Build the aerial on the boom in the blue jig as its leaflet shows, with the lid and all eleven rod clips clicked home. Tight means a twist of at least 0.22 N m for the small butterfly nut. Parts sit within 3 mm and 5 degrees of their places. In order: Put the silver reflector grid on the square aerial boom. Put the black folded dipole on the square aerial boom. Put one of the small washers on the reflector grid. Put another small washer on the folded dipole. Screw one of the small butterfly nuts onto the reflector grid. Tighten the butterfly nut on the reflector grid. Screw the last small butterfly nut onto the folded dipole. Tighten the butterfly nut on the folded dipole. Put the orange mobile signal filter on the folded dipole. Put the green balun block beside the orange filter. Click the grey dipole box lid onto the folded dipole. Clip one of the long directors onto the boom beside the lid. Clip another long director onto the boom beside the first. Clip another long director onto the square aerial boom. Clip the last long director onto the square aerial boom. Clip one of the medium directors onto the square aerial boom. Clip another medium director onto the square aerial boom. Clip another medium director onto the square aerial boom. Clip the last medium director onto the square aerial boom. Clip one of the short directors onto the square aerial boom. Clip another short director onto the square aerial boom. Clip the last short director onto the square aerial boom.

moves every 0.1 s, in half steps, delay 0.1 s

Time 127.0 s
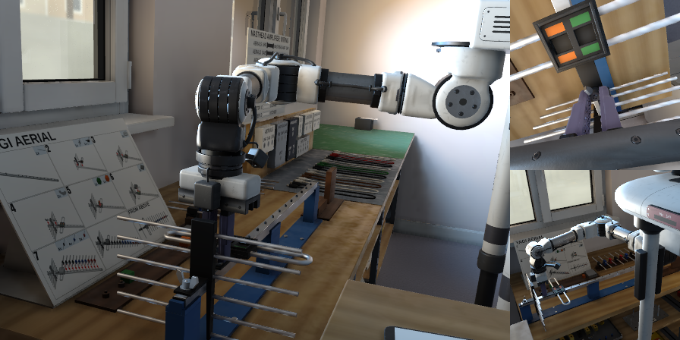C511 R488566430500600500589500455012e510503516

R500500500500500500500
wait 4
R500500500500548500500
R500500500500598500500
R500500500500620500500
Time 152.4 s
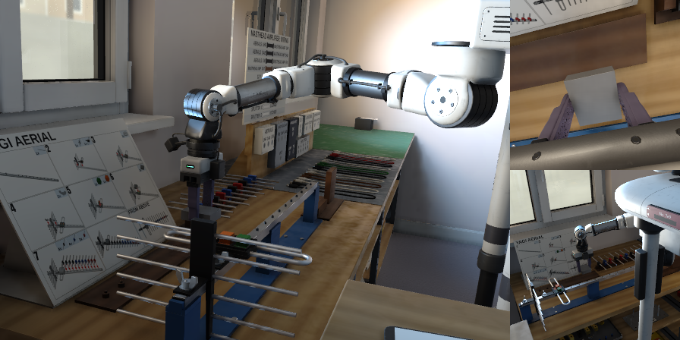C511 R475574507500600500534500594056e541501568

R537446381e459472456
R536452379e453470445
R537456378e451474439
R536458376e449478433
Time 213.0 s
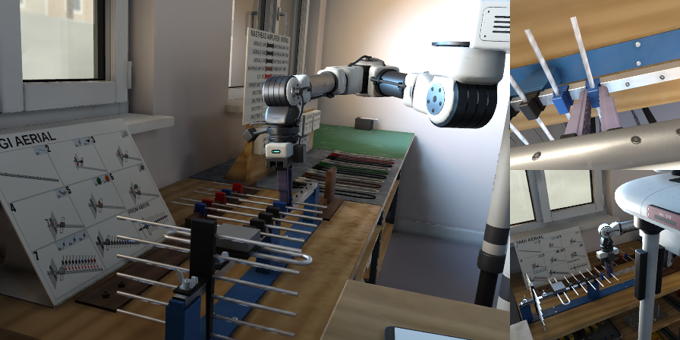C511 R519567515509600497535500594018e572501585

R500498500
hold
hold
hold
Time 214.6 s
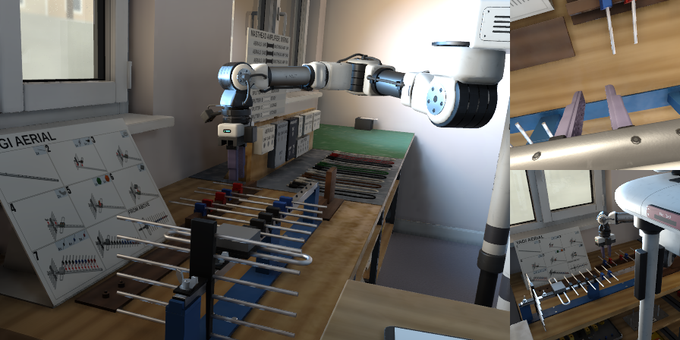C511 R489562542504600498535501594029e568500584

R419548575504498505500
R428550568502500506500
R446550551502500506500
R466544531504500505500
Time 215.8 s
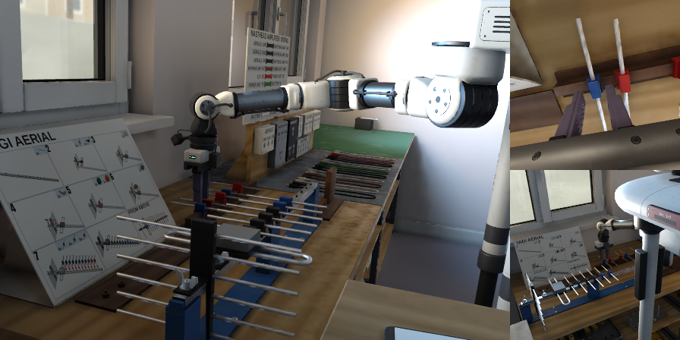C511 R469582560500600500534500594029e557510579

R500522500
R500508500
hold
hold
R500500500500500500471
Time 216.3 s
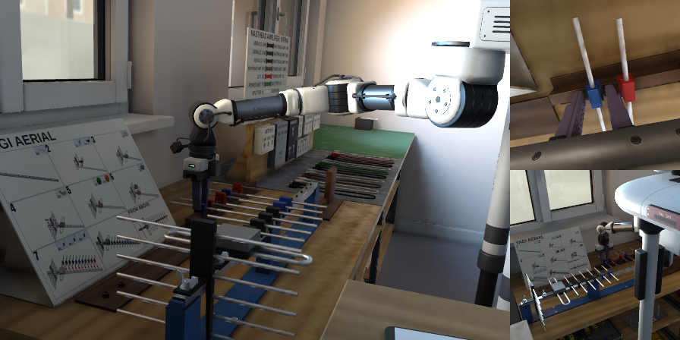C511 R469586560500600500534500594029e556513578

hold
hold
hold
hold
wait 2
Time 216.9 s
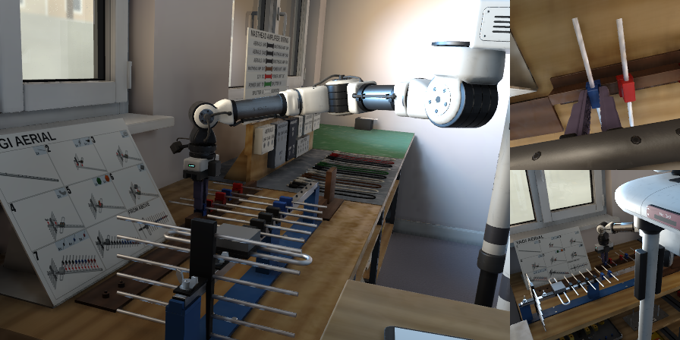C511 R469586560500600500534500594013e556513578

hold
R500488500
R502474499
R508460494
R520452487
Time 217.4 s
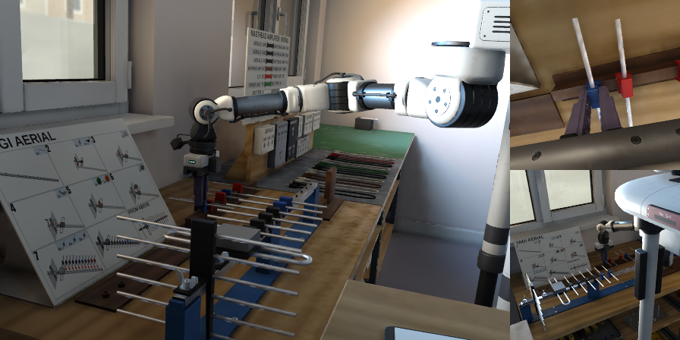C511 R469583560500600500534500594013e556512579

R542442473
R564436458e550470522
R581438445
R591446441
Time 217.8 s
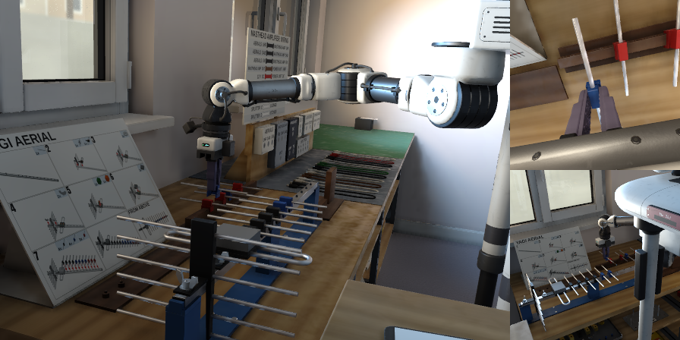C511 R479570553499600500534500594013e563505582

R595452437
R598458434498500497500
R601464435
R601470435e550484509
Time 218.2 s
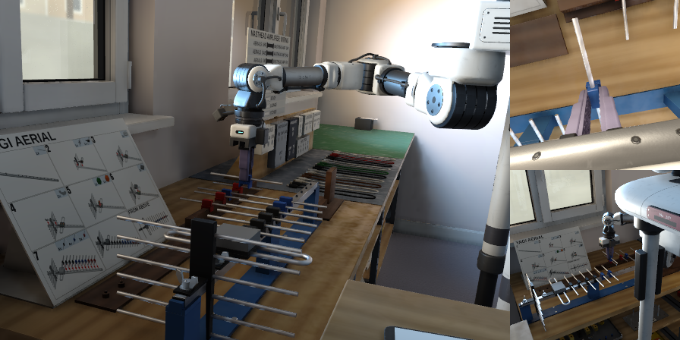C511 R499561540499600500534500594013e575499586

R598478434e543492507
R589488439
R569506455
R544516471
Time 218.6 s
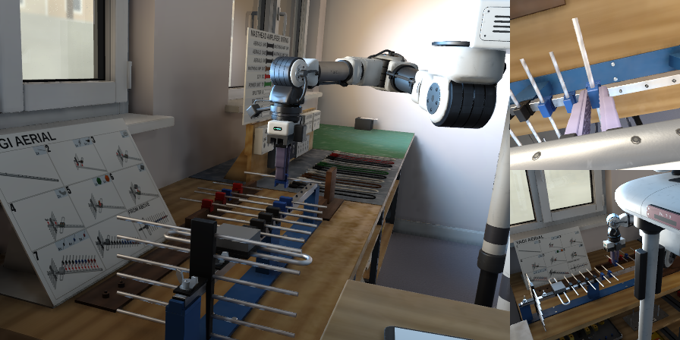C511 R519557528499600500534500594013e585496588

R522516486
hold
hold
hold
R500514500
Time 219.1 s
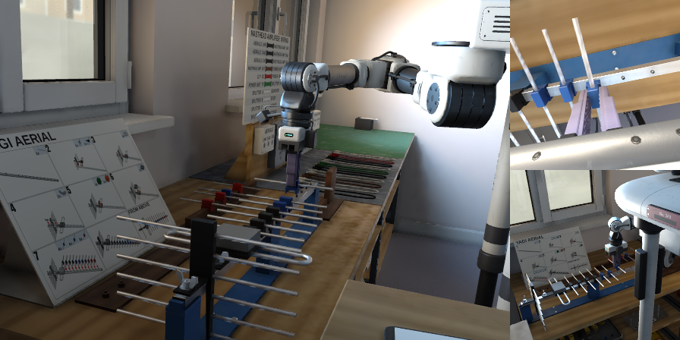C511 R523560525500600500534500594013e587497588

R500528500
R500530500
R500524500
R500520500
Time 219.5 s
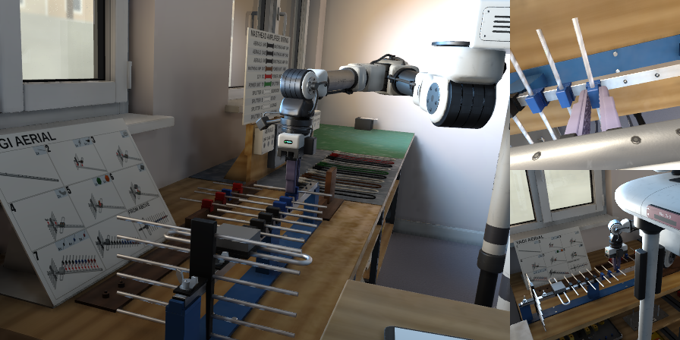C511 R523564525500600500534500594013e587499588

R500520500
R500520500
R500522500
R500522500
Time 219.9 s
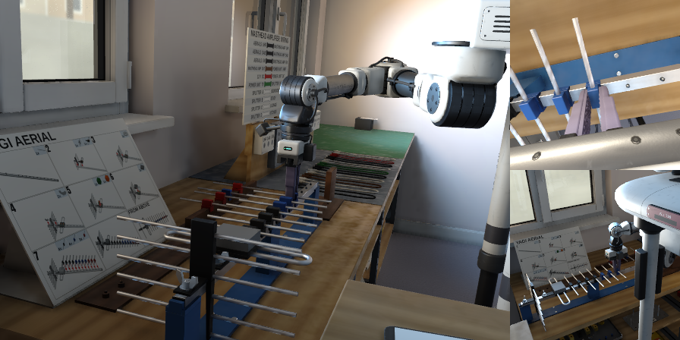C511 R523567525499600500534500594013e587500588

hold
hold
R500514500
R500508500500500497513
R500506500
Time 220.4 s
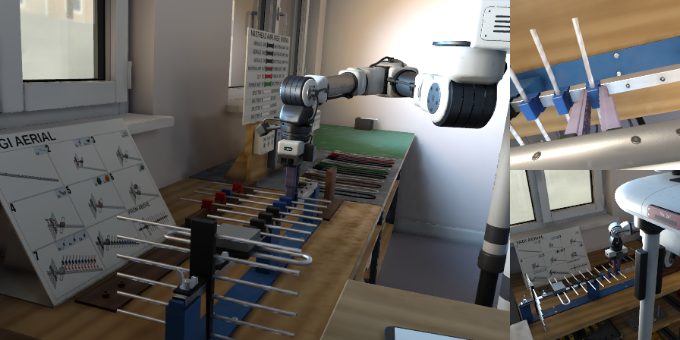C511 R523567525499600500534500594013e587500588

hold
hold
hold
hold
R500480500
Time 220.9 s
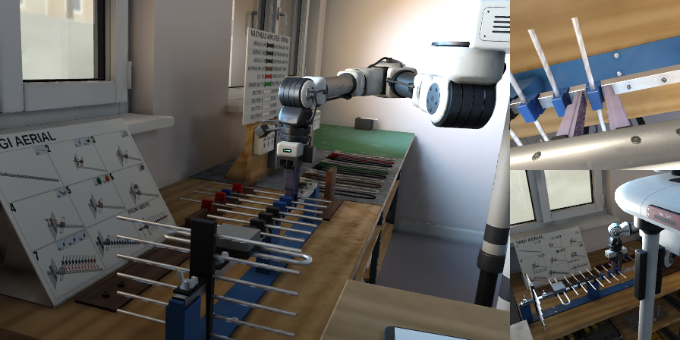C511 R522568525500600500534500594026e586500588

R500462503
R493454513
R485456529500500500503
R468466560
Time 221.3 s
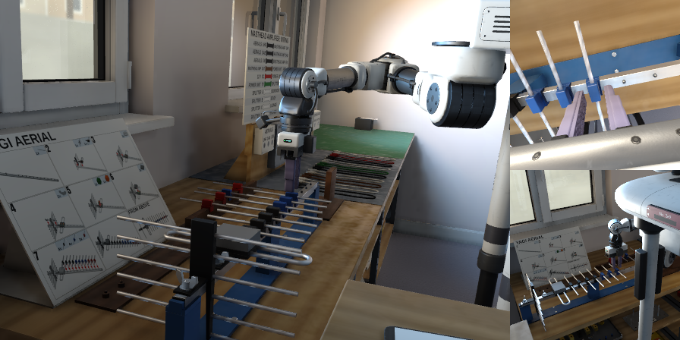C511 R522561526500600500534500594026e587497588

R454478588
R443494607
R441506614e508518504
R441514614
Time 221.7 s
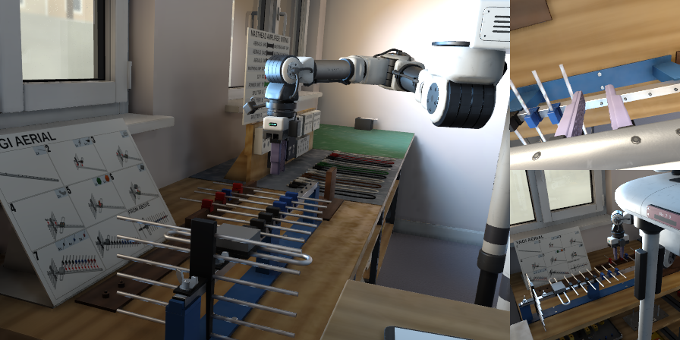C511 R513556543501600500534500594029e591496588

R440520612501500502500
R440526612
R440532612
R440536612
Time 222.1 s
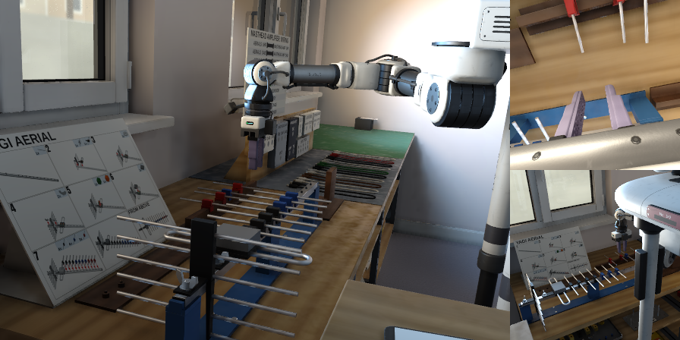C511 R501560566501600500534500594029e588500588

R441540611
R445546603
R449550595
R461550570
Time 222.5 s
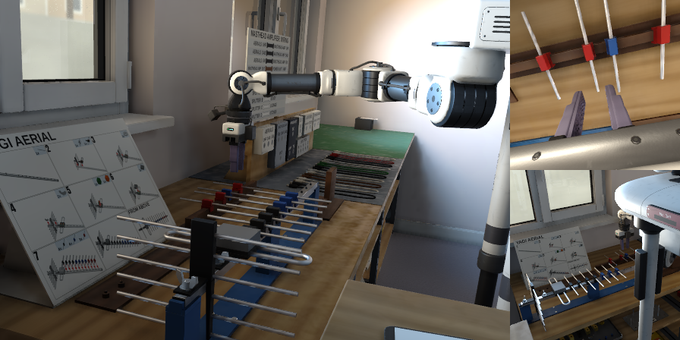C511 R489568589501600499534500594029e578504587

R476546544
R487528520
hold
hold
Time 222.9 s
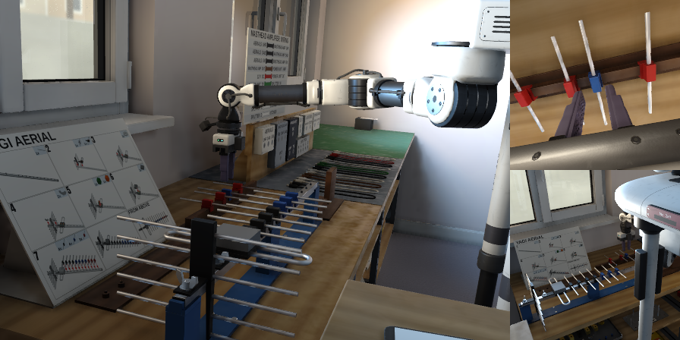C511 R483576600501600499534500594029e571509585

hold
R502524499
R502544499
R502550499
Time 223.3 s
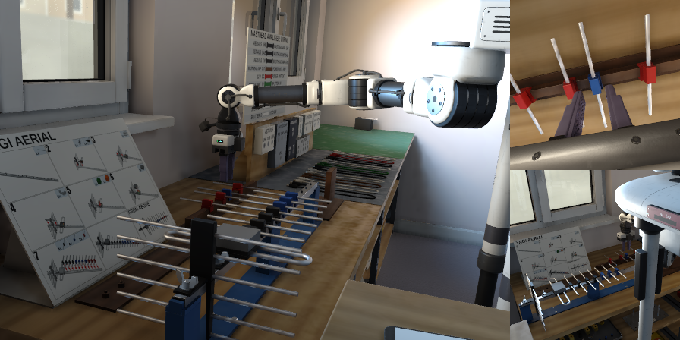C511 R483578600500600500534500594029e571510585

R500538500
R502522499
hold
hold
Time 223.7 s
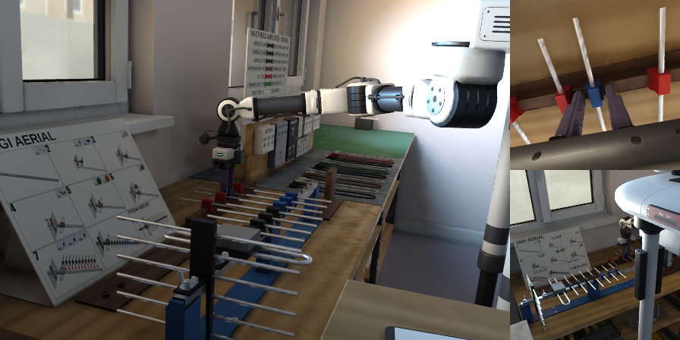C511 R484586600500600500534500594029e571514585

hold
R498500501500500500471
hold
R500500500
hold
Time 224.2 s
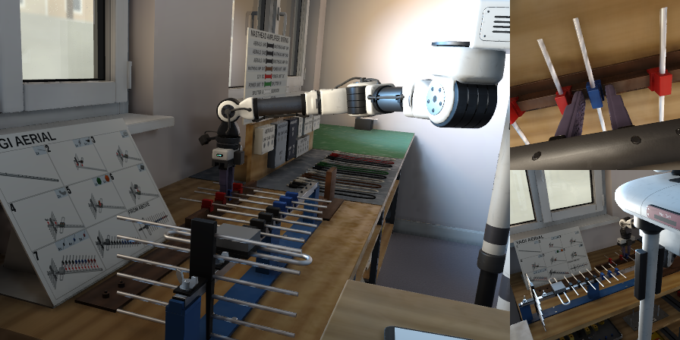C511 R484586600500600500534500594029e571514585

hold
hold
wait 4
R500488500
R502476499
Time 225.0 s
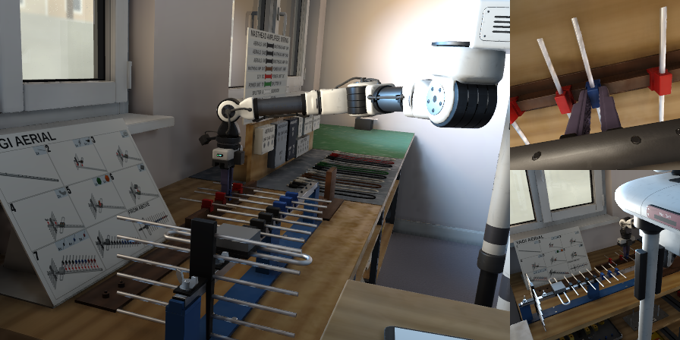C511 R484586600500600500534500594013e571514585

R507460492
R513452480
R528442458
R543440434
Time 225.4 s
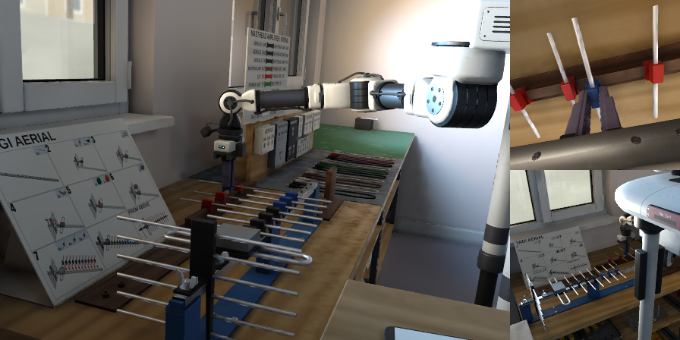C511 R485579598500600500534500594013e573510586

R556442419e563472512
R562448410e561478511
R564454403
R564458403
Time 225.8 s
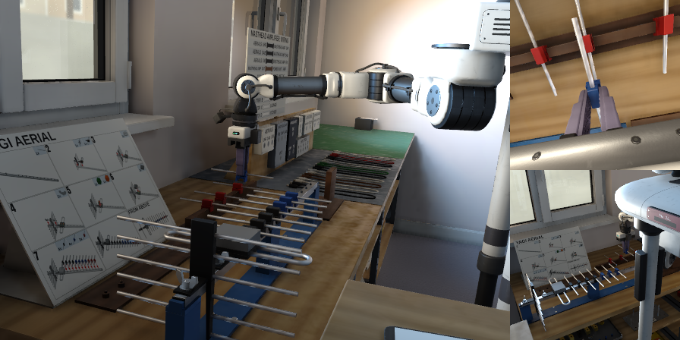C511 R496567582500600501534499594013e585504588

R567468400
R567470400
R568474398
R568480398
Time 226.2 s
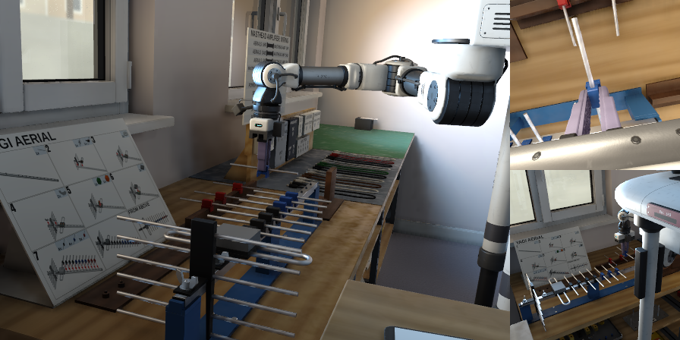C511 R509559562499600501534499594013e595499589

R566488402
R560496411
R546510432
R529520455
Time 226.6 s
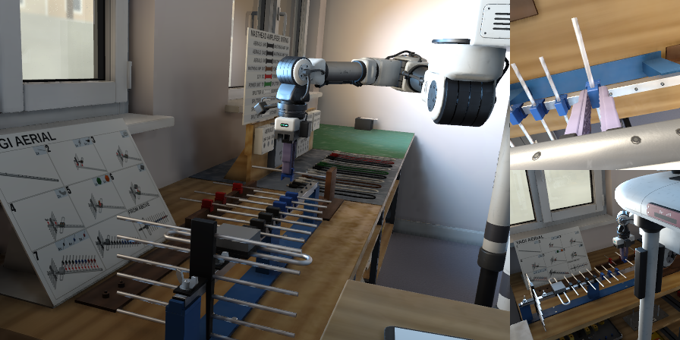C511 R523557542500600501534499594013e599496589

R513516477
R504506492
hold
R500500500
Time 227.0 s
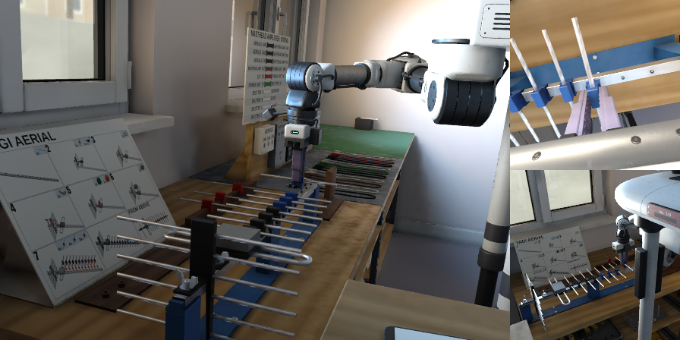C511 R527559536500600501534500594013e599497589

R500502500
R500516500
R500528500500502500500
R500530500
R501524502
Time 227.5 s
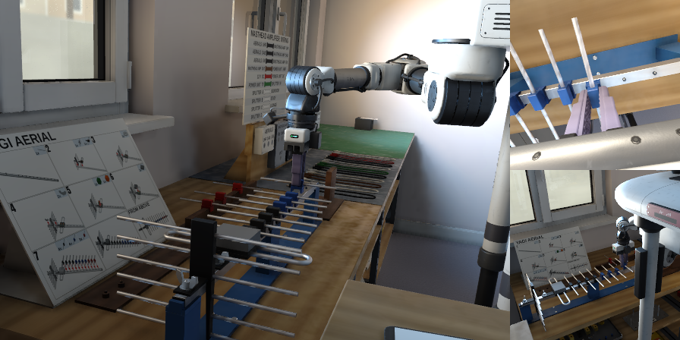C511 R527562536500600500535500594013e599498589

R501520502
R500518500
R500520500
R500522500
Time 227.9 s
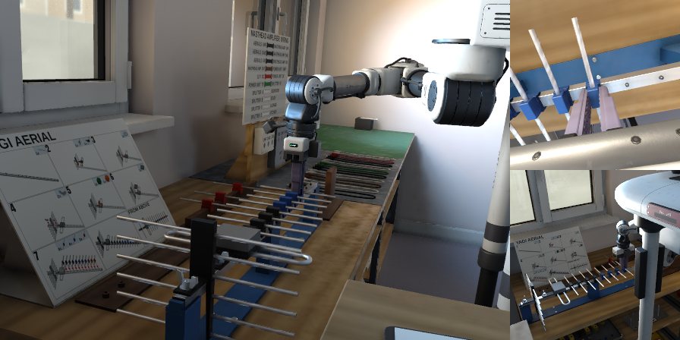C511 R527566536500600500535500594013e599500589

R500522500
R500522500
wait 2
R500514500
R500508500500500500513
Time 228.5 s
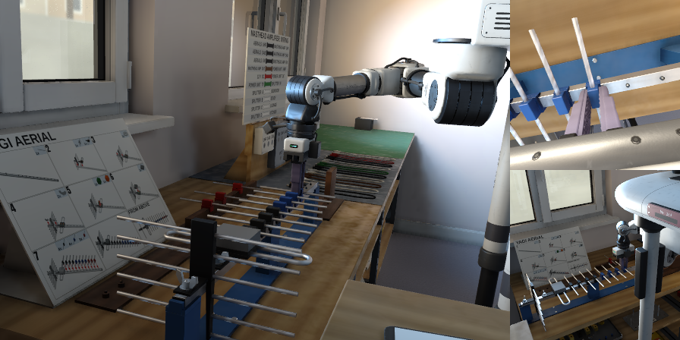C511 R527567536499600501535500594013e598500589

R500506500
hold
hold
hold
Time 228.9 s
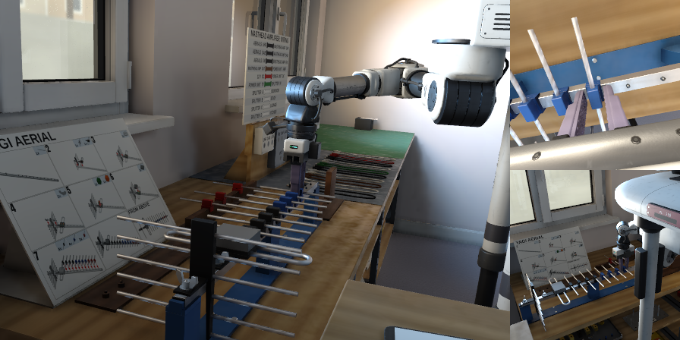C511 R527568536500600501535500594026e599500589

hold
R500480500
R498462501
R490456507
